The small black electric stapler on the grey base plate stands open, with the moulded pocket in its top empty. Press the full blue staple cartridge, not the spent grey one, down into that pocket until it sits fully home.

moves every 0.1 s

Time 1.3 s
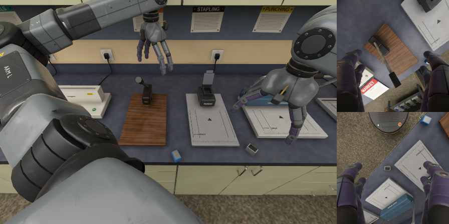C548 R580592321500600500430500571151t522413676i522587676m478587676r478413676e627542224 L487587404500600500570500429151t522588676i522412676m478412676r478588676e405543336

Rt500501500i500499500m500499500r500501500
R497500499500499500500t500509500i500491500m500491500r500509500
R492501499500498500500t500512500i500488500m500488500r500512500
R482504498501495499500t500511500i500489500m500489500r500511500
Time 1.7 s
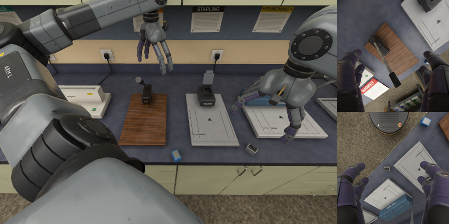C548 R577592321500600500428500570135t522423676i522577676m478577676r478423676e626542225 L487587404500600500570500429151t522588676i522412676m478412676r478588676e405543336

R471507497502492498500t500508499i500490499m500490499r500510499
R461511496503487498500t500505500i500489500m500489500r500511500
R454514494504482497500t500505500i500489500m500489500r500511500
R451518493505478497500t500506500i500488500m500488500r500512500e493503514
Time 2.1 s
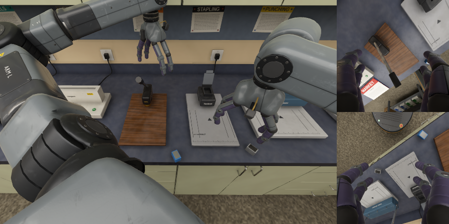C548 R559598319504600506414500552115t522430676i522565676m478565676r478435676e624543229 L487587404500600500570500429151t522588676i522412676m478412676r478588676e405543336

R451521493506476498500t500508500i500490500m500490500r500510500e493505514
R454523494506474498500t500508500i500496500m500496500r500504500e494508513
R457525494506474499500t500508500i500496500m500496500r500504500e494509512
R459528495507474500500t500502500i500499500m500499500r500501500
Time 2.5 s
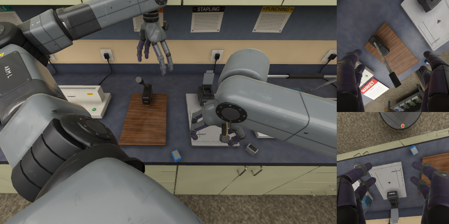C548 R539608317503599516401500515098t522440676i522557676m478557676r478443676e621546236 L487587404500600500570500429151t522588676i522412676m478412676r478588676e405543336

R461530496507474500500t500504500i500486499m500486499r500514499
R463535496507474501500t500502500i500499500m500499500r500501500
R465539497507475501500t500506500i500493500m500493500r500507500
R470541498506479502500t500503500i500506500m500506500r500494500
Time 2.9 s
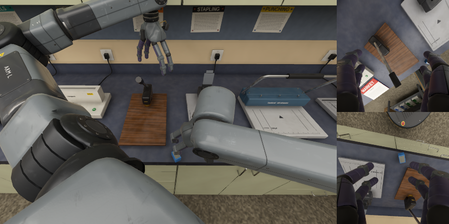C548 R523624316495597525403501477088t522444676i522551676m478551676r478449676e619553241 L487587404500600500570500429151t522588676i522412676m478412676r478588676e405543336

R476541499505482502500i500504500m500504500r500496500
R483539499504487502500
R489536499503491502500
R494530500e498513501
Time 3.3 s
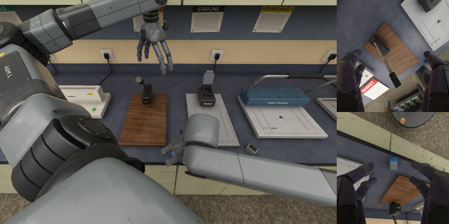C548 R516639315488595527408500460091t522445676i522555676m478555676r478445676e617562243 L487587404500600500570500429151t522588676i522412676m478412676r478588676e405543336

R498524500501499501500e497508502
R499517500
R500511500
R501506500
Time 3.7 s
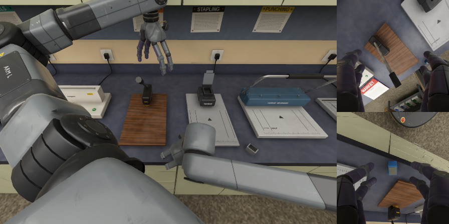C548 R515647316487595528409500459091t522445676i522555676m478555676r478445676e616565244 L487587404500600500570500429151t522588676i522412676m478412676r478588676e405543336

hold
hold
R500500500t500501500i500499500m500499500r500501500
R500506499t500509500i500491500m500491500r500509500
R500514499500500499500t500512500i500488500m500488500r500512500
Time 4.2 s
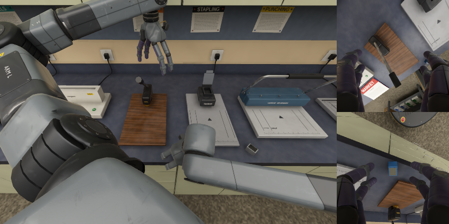C548 R515649316487595528409500459088t522447676i522554676m478554676r478446676e616566243 L487587404500600500570500429151t522588676i522412676m478412676r478588676e405543336

R501519499t500512500i500488500m500488500r500512500
R501520499t500512500i500488500m500488500r500512500
R500515499t500512500i500488500m500488500r500512500
R500509500t500512500i500488500m500488500r500512500
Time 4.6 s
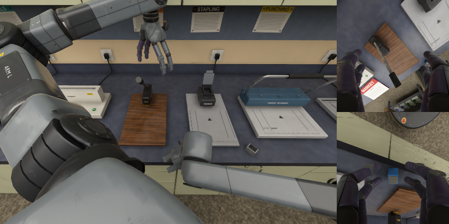C548 R515657315488595528409501459056t522463676i522539676m478539676r478461676e615570244 L487587404500600500570500429151t522588676i522412676m478412676r478588676e405543336

R500504500t500512500i500488500m500488500r500512500
Rt500513500i500488500m500488500r500512500
Rt500502500i500498500m500498500r500502500
Rt500508497i500488496m500488496r500512496
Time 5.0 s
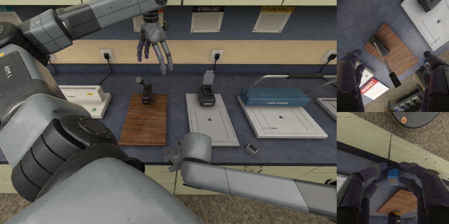C548 R515658315488595528409500459030t522477676i522526676m478526676r478474676e615570244 L487587404500600500570500429151t522588676i522412676m478412676r478588676e405543336

Rt500503500i500496500m500496500r500504500
Rt500508498i500490497m500490497r500510497
Rt500514495i500480493m500478492r500522492
Rt500523489i500468484m500465483r500535483
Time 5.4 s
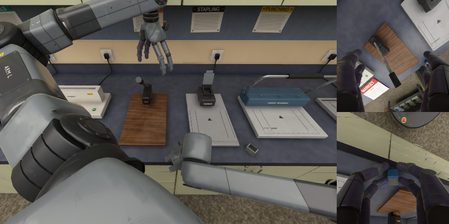C548 R515658315488595528409501459011t522485674i522515673m478522675r478478675e615570244 L487587404500600500570500429151t522588676i522412676m478412676r478588676e405543336

Rt500515493i500478490m500470487r500530487
R500498500t500488505i500515507m500499501r500501501
R500493500t500487505
R502485503m500498501r500502501
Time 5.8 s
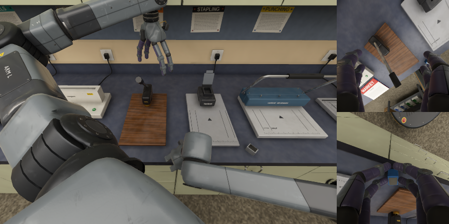C548 R515657316488595528409501459003t522487673i522510672m478523676r478477676e615570244 L487587404500600500570500429151t522588676i522412676m478412676r478588676e405543336

R506477507500501500500
R511471515499503500500m500496500r500504500
R517469523498504499500t500500501m500495500
R521470530498505499500m500495499r500505499
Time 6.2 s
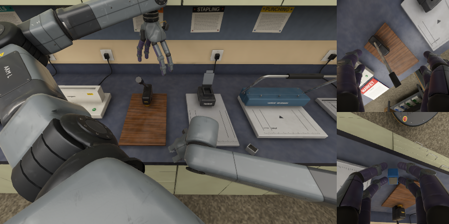C548 R520645322489596527407500462022t522479676i522521676m478523677r478477677e616564244 L487587404500600500570500429151t522588676i522412676m478412676r478588676e405543336

R524473535497507499500
R526477537497508499500m500494498r500506498e493486510
R526479539497508499500e492487511 Le500500500
R527481539496508499500m500494498r500507498e489490513
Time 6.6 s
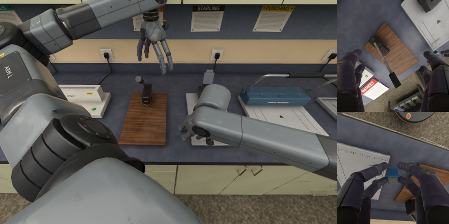C548 R531634338493597524404500473022t522479676i522521676m478522677r478477677e613558247 L487586404500600500570500429151t522588676i522412676m478412676r478588676e405543336

R527484540496509499500
R527487540497509499500m500493497r500508497
R527487541497509499500
R527489541497509499500
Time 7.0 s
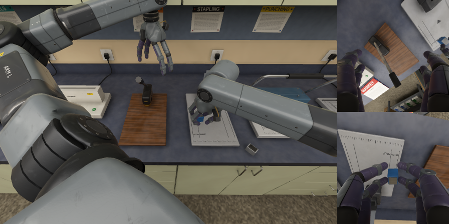C548 R543628356497598518401500486022t522479676i522521676m478523677r478478677e607556254 L487587404500600500570500429151t522588676i522412676m478412676r478588676e405542336

R527490541497508499500m500492497r500508497e477496519
R526492540498507499500r500509497e475496519
R523494538499506499500m500491497e472497520
R520496533499505499500
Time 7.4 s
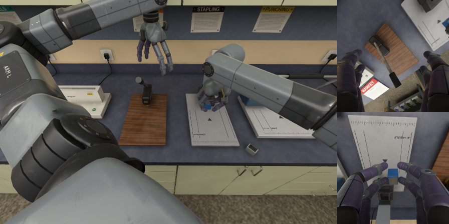C548 R555625373499599513400500497022t522479676i522521676m478523676r478478676e595555263 L487587404500600500570500429151t522588676i522412676m478412676r478588676e405542336

R517496528500504499500m500490497
R513498524m500490496r500510497
R510499519501501499500
R508500514m500489496r500510496
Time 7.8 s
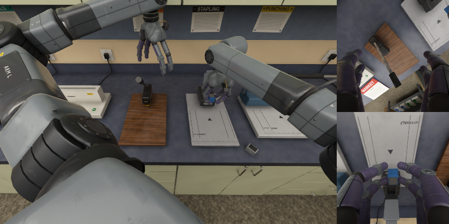C548 R561624384500599512400500501022t522479676i522521676m478522676r478478676e583556269 L487587404500600500570500429151t522588676i522412676m478412676r478588676e405542335

R505500509r500511496
R502500505
Rm500489496
Rm500488496
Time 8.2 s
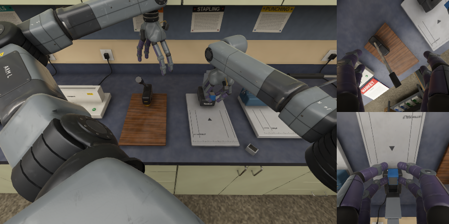C548 R562624386500599512400500501022t522479676i522521676m478522676r478478676e580556271 L487587404500600500570500429151t522588676i522412676m478412676r478588676e405542335

R501500499r500512496
hold
hold
R500500504501500500500m500487497r500513496
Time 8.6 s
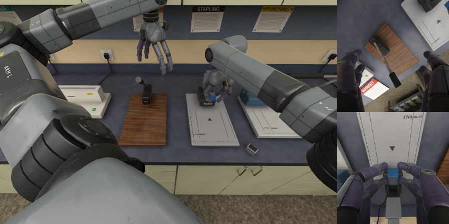C548 R562624386501599513400501501022t522479676i522521676m478522676r478478676e580556271 L487587404500600500570500429151t522588676i522412676m478412676r478588676e405542336

R500500509503500501500
R500501515508500501500m500486496
R502503521513500500500
R503504526517500499500r500514495e514504494
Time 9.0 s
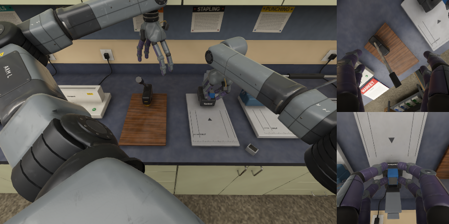C548 R562625392500598521400500501022t522479676i522521676m478522677r478478676e581558271 L487587404500600500570500429151t522588676i522412676m478412676r478588676e405542335

R502505529518500500500m500486495e512505493
R501507528515500500500 Le500501500
R500510526510500500500m500485495r500515495
R500512519
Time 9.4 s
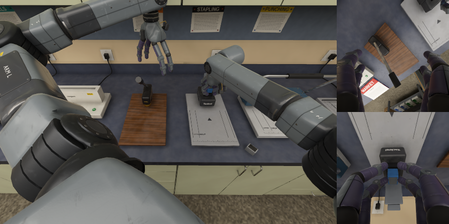C548 R563628405500591541400500501022t522479676i522521676m478522676r478478676e579562271 L487587404500600500570500429151t522588676i522412676m478412676r478588676e405542336

R500515510
R500515503r500516495
R501513500m500485494
R501509500m500484494
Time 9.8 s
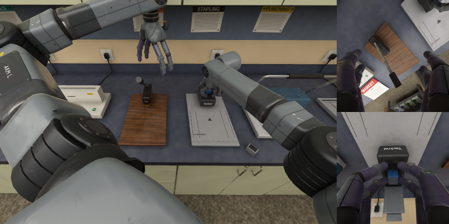C548 R563635409500590543400500501022t522479676i522521676m478522676r478478676e575565272 L487587404500600500570500429151t522588676i522412676m478412676r478588676e405542335

R500506500r500516494
R500503500r500517494
R500501500
R500501500m500484494
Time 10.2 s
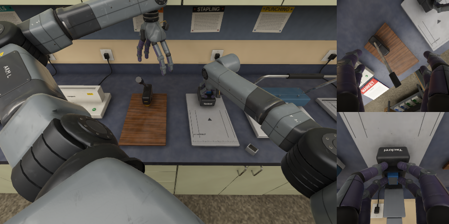C548 R563636409501590544400500501022t522479676i522521676m478522676r478478676e574566272 L487587404500600500570500429151t522588676i522412676m478412676r478588676e405542336

Rr500518494
Rt500496500i500504500m500488494r500514494
Rt500488499i500512500m500497495r500504495
Rt500489500m500499496r500502496
Rt500492500i500509500m500501497r500500497
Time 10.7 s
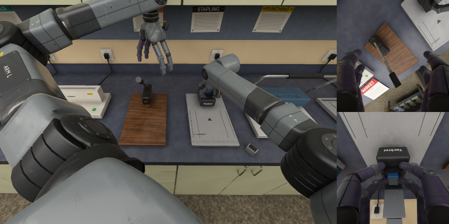C548 R563636409501590544400500501039t522470676i522528675m478523674r478478674e574566272 L487587404500600500570500429151t522588676i522412676m478412676r478588676e405542335

Ri500507500m500502498r500498498
Rt500498500i500506501m500503500r500496500
Rm500505501r500494501
Ri500501500m500507503r500492503
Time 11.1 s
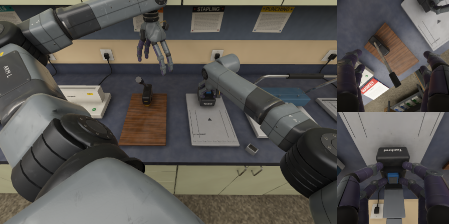C548 R563636409500590544400500501048t522467676i522534676m478526673r478474673e574566273 L487587404500600500570500429151t522588676i522412676m478412676r478588676e405542336

Ri500501500m500506503r500493503
Rm500504502
Rm500502501
R500499500
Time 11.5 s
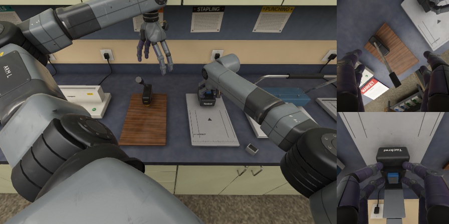C548 R563636409500590544400500501048t522467676i522534676m478532676r478467676e574566272 L487587404500600500570500429151t522588676i522412676m478412676r478588676e405542335

R501496500i500500501
R503493500i500499500
R508491499
R513491499
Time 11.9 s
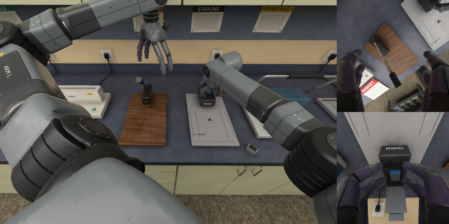C548 R565634409500590544400500501048t522467676i522534676m478532676r478467676e575565272 L487587404500600500570500429151t522588676i522412676m478412676r478588676e405542335

R516494499
R517498499
R512502499
R505505499
